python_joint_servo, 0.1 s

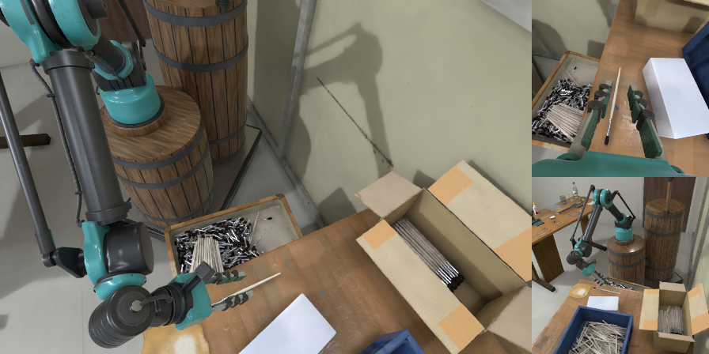R joints -37 43 129 -131 -96 -96, 640 525 844, -54 53 -66, 70 71 0, 30. Camera 776 586 1509, -53 -13 -83, -34 94 7
arm.servo_j([-0.649, 0.756, 2.258, -2.294, -1.680, -1.667])
arm.gripper.move(0.030)

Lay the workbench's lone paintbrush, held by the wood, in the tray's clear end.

arm.servo_j([-0.655, 0.768, 2.282, -2.293, -1.675, -1.663])
